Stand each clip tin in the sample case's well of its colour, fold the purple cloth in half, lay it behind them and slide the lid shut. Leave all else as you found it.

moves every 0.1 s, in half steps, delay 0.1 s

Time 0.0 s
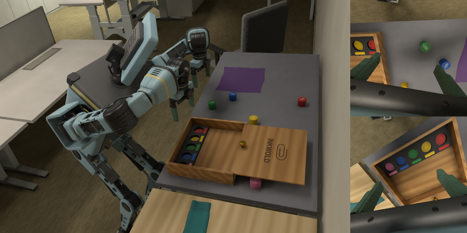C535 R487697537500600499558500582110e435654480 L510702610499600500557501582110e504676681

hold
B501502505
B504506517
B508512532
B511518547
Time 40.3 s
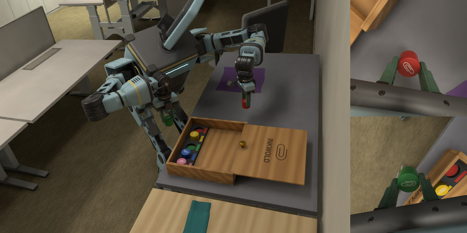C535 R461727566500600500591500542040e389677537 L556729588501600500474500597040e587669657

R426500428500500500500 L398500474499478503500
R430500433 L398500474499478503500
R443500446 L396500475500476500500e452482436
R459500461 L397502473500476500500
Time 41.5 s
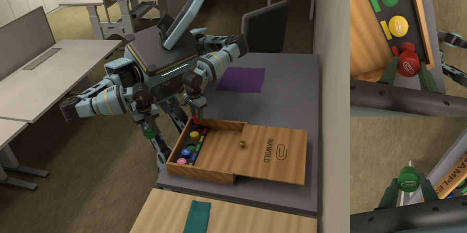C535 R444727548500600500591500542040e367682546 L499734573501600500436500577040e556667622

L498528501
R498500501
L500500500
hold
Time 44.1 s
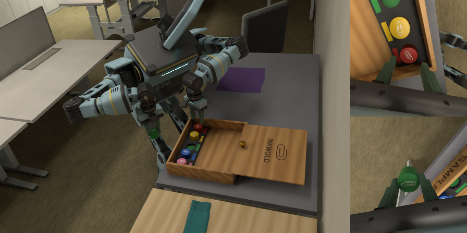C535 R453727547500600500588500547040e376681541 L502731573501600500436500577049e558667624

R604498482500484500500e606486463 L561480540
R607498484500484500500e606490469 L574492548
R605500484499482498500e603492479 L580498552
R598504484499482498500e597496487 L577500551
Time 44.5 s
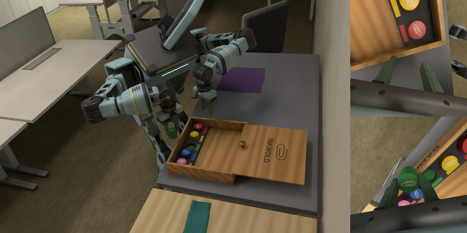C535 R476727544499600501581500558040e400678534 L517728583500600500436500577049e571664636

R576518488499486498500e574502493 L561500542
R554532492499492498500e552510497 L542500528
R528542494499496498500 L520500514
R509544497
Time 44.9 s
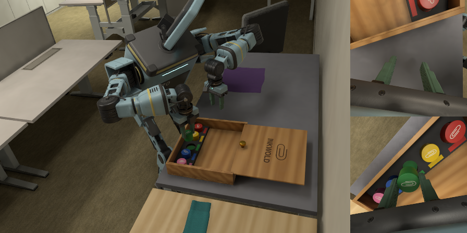C535 R489734542499600500577500564040e412680533 L527729590500600500436500577049e579664645

R500528500
hold
R500500500
hold
R500502500
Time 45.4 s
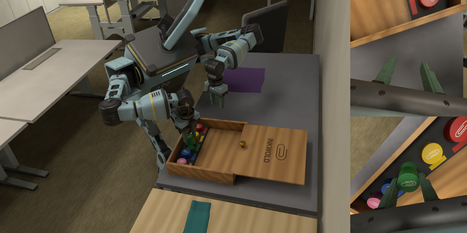C535 R489737542500600500577500564040e412682533 L527729590500600500436500577049e579664645

R501512502
R499526503
R499530503
R498526501
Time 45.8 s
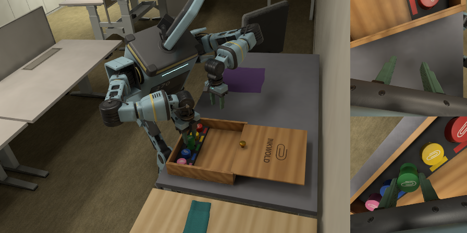C535 R489740542500600500577500564040e412684533 L527729590500600500436500577049e579664645

R500522500
R500522500
R500514500
hold
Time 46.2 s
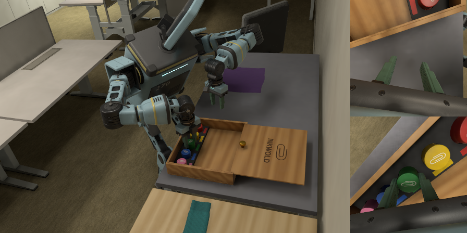C535 R489746542500600500577500564040e412687533 L527729590500600500436500577049e579664645

hold
R500500500500500500510
R500500500500500500509
hold
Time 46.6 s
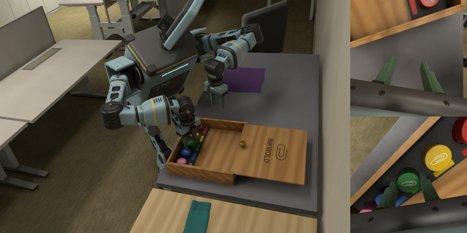C535 R489746542500600500577500564049e412687533 L527729590500600500436500577049e579664645

hold
R500496500
R500480500
R500462500
R500440500
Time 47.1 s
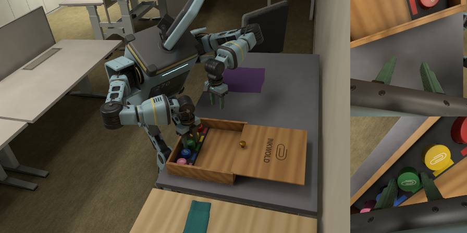C535 R489743542500600500577500564049e412685533 L527729590500600500436500577049e578664645

R500426500e503462503
R501434502e503464503
R501454502e505478502
R500476500e503490501
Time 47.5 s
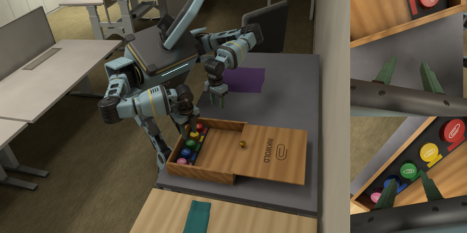C535 R489729542500600500577500564049e412678534 L527729590500600500436500577049e579664645

Re503492501
hold
hold
hold
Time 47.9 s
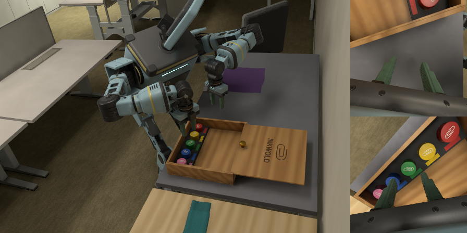C535 R489727542500600500577500564049e412677534 L527729590500600500436500577049e579664645

hold
B499501504
B496503515
B491507530
B486511545
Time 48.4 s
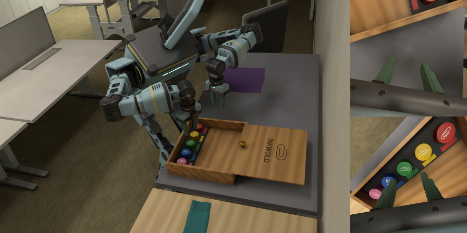C535 R495728546500600501574500568049e418677534 L530729595500600500433500574049e580664653

B483514557
B481515565
B480516569
B479516568
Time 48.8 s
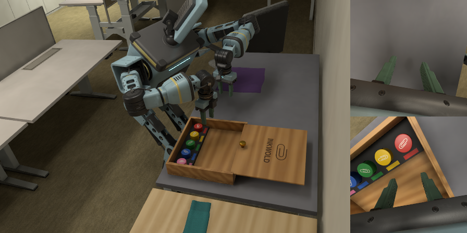C535 R518727568500600500559500580049e445677541 L543729623500600500420500560049e581664689

B480515564
B483513555
B487510544
L501500497 B492507530
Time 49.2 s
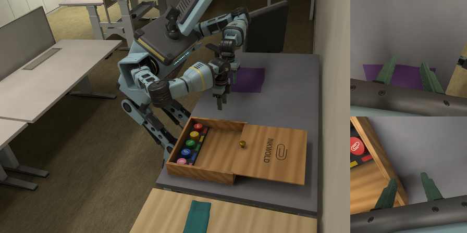C535 R535727591499600500545500589049e467677552 L550729650500600500411500545049e575664721

B496503515
hold
hold
hold
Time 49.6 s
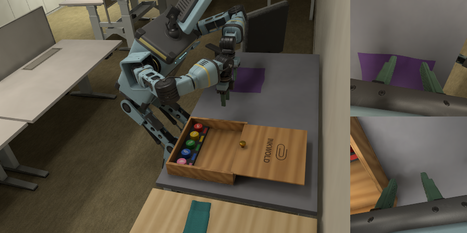C535 R537727594500600500542500591049e471677554 L551728654500600500409500542049e574664726

hold
hold
hold
R504500511500492500507 L509500520500498500507
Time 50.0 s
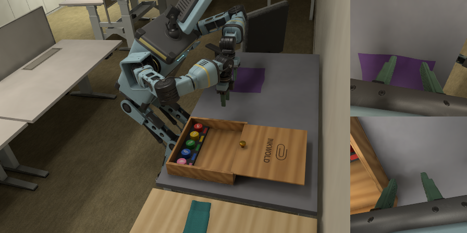C535 R537727594500600500542500591049e470677554 L551728653500600500409500543049e574664725

R509500525500484500500 L520500544
R516500539500476500500 L531500570500498500500
R518500547500468500500 L539498588500496500500
R520500550500464500500 L545498597500494500500e498506609
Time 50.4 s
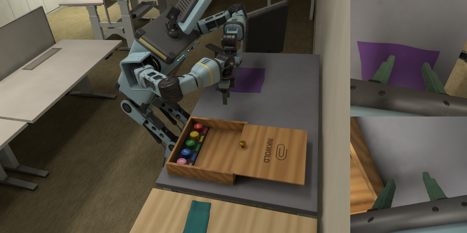C535 R540727602500600500525500597056e476677557 L557728668500600500408500540056e576665741

R519500553500462500500 L545500599500494500500e490508610
R519500555500464500500 L543500597500494500500e484518605
R521500554500464500500 L543498599e476520606
R521500554502464499500 L545500599503496501500e470520602
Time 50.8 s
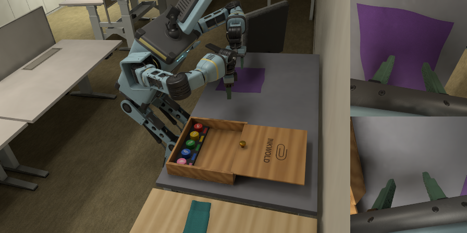C535 R544727614500600500497500600056e485677563 L567728690501600499407501537056e572669766

R520500552502464499500 L545500597503494501500e464524597
R520500552500464500500 L545498597502494499500e459528593
R520500552500464500500 L545500597500494500500e454530586
R519498553500462500500 L539510588500494500500
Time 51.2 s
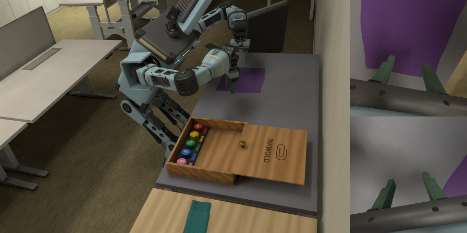C535 R548727624499600500473500596056e492677568 L575728709500600500406500533056e565673782

R520500552500462500500 L535524577502494499500
R520502552500464500500 L526542556
R520500552501464497500 L518554540
R520500552501464497500e528498539 L510556522
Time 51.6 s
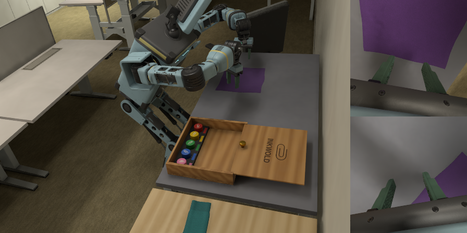C535 R552727636499600500447500585056e500678577 L582735724500600500405500530056e557680795

R519500553500464500500e531492546 L505550509
R520500552500464500500 L501530502
R520500552502464499500
R517500549502464499500
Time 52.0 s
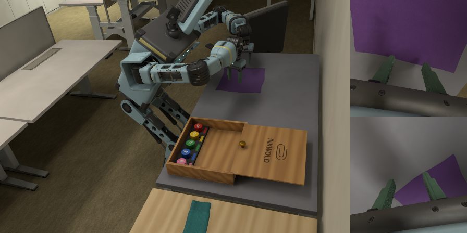C535 R557727649499600500423499564056e508678589 L583744726500600501405500530056e555684797

R517502543500464500500
R514504533500464500500
R510508528500466500500
R510512528499470498500
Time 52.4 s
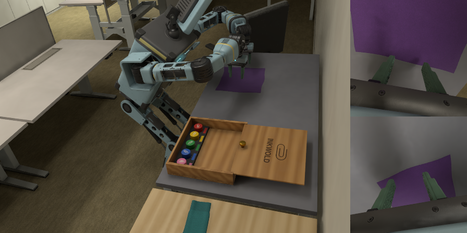C535 R560728657499600500409499541056e512679597 L583743726500600501405500530056e555684797

R511518530499476498500
R513536531502486499500e512512528
R513554531
R508558523500500500500
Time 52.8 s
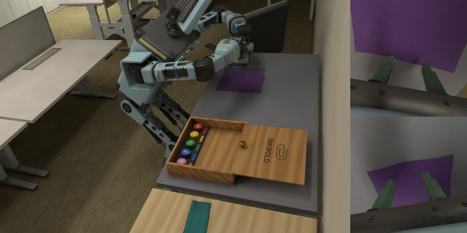C535 R563736664500600500404499529056e514682603 L582743726501600501405500530056e555684797

R504550511
R501528504
R500510500
hold
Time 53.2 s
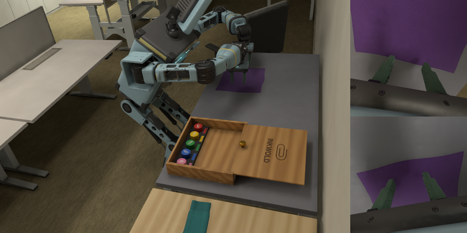C535 R563743666500600500404500530056e515686605 L583743726500600501405500530056e555684797

hold
R499512496 L500514500
R497526492500502500500 L500528500
R497534492 L498536501500502500500
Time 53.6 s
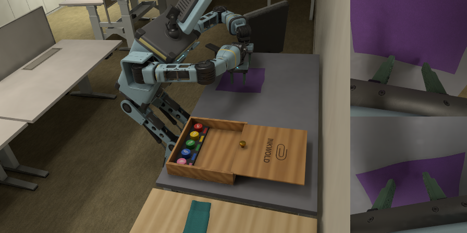C535 R563746665500600500405500530056e515688604 L582746726500600501405500530056e556684797

R497534492 L497536499
R496530495 L498530501
R497522499 L500520500e502500499
R500516500 L500518500e502496499
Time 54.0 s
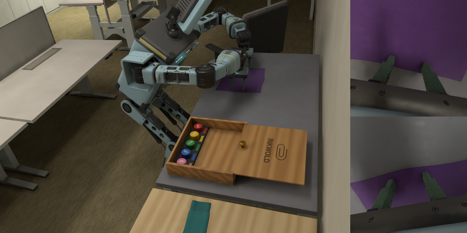C535 R562752664500600500405500530056e514692603 L582753726500600501405500531056e556686797

R500516500 L500516500
hold
L500512500
hold
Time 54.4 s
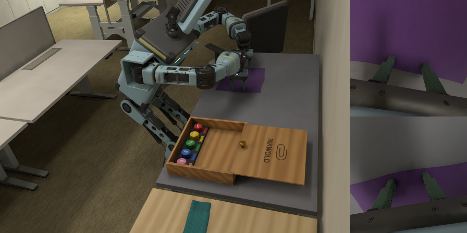C535 R562754664500600500405500530056e514692603 L582754726500600501405500531056e556685796

hold
R500508500501500502490 L500512500498500501490
R500508500501500502490 L500510500498500501490
R500508500501500502490 L500510500500500500490
R500506500501500502490 L500508500500500500490
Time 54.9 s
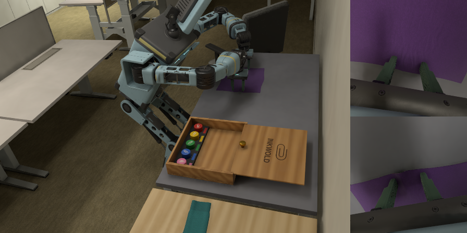C535 R562754664500600500405500530043e514693603 L582754726500600500405500531043e556685796

R500508500501500502490 L501510502500500500490
R498508501501500502490 L501510502500500500490
R498508501499500503490 L501510502500500500490
R498506501499500503490 L503508501500500500490
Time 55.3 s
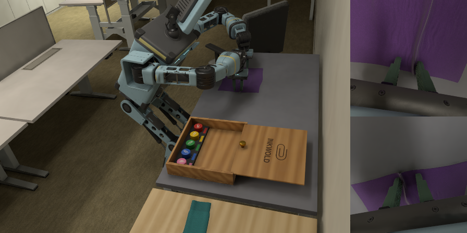C535 R562754664500600500405500531025e514693603 L582754726500600501405500531026e556685796

R498508501501500502490 L503510501500498500490
R500508500500500500490 L503510501500498500490
L503510501500500500491
R501508497500500500494 L503508501500500500493
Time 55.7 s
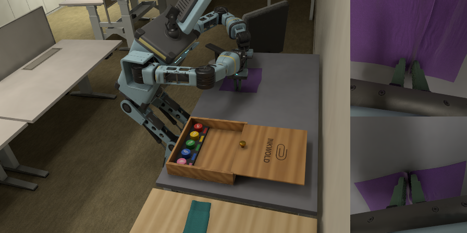C535 R562754664500600500405500530012e514693603 L582754726500600501405500531011e556685796

R501508497501500502494 L503510501500500500495
hold
R501506497498502501500 L501508502
R501504497 L501504502
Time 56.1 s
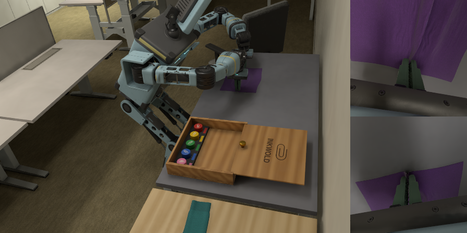C535 R562754664500600501405500531004e514693603 L582754726500600500405500531003e556685796

R501502497 L501502502
R501498497 L501500502
R501488497 L501490502
R501478497e499482496 L501480502
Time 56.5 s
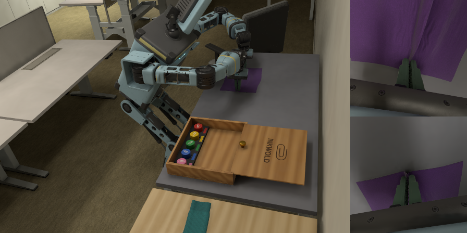C535 R562753664500600500405500531004e514692603 L582753726500600500405500531003e556685797

R499474498e499478496 L500476500
R500478500 L500476500
R500486500
L500496500
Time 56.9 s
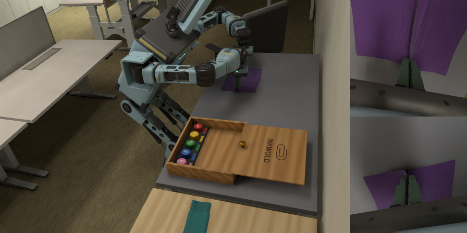C535 R562748664500600500405500531004e514689603 L582748726500600500405500531003e556684797

hold
hold
R500482500 L500480500
R500460500 L500458500
R500438500 L501438502
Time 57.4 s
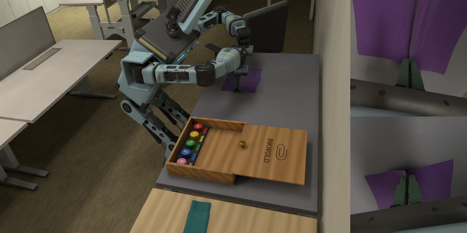C535 R562745664500600500405500531004e514687602 L582745726500600500405500531003e555683797

R500426500 L501426502
R500420500e497454503 L500422500
R500420500e495452504 L500420500
R500420500500498500500e496456506 L500420500
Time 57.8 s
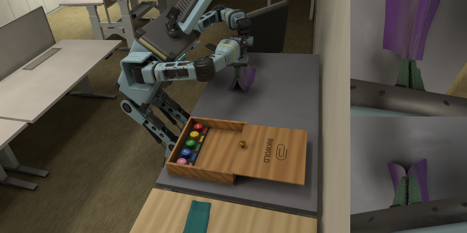C535 R562731664500600500405500531004e514680603 L582731726500600500405500531003e555681797

R500420500 L500420500
R500420500 L498420501
R500422500 L500424500
R500436500 L500436500
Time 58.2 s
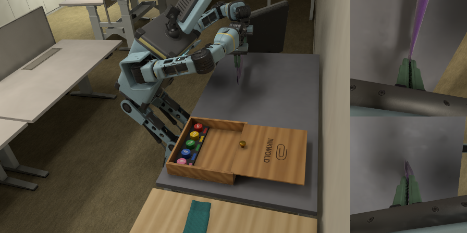C535 R562711664500600500405500531004e513669606 L582711726500600500405500531003e556675795

R500454500 L500452500
R500474500 L500476500
hold
L500500500
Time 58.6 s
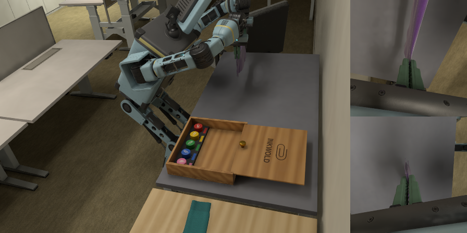C535 R562702664500600500405500531004e512665607 L582702726500600500405500531003e557673794

hold
hold
hold
hold
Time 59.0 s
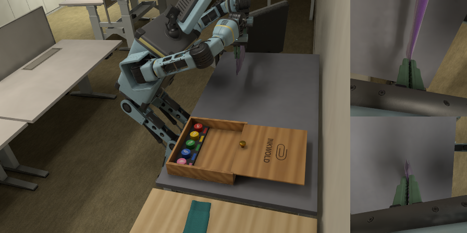C535 R562702664500600500405500531004e512665607 L582702726500600500405500531003e557673794

B501498499
B503494496
B506488493
B510481490
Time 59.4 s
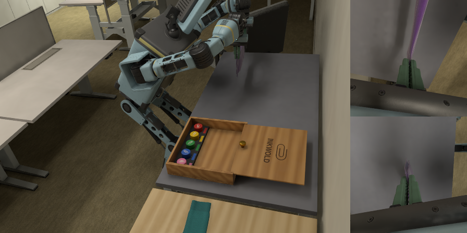C535 R562702663500600500405500531004e512666606 L582702725500600500405500531003e557673792

B513475487
B514471484
B515468482
B516466481
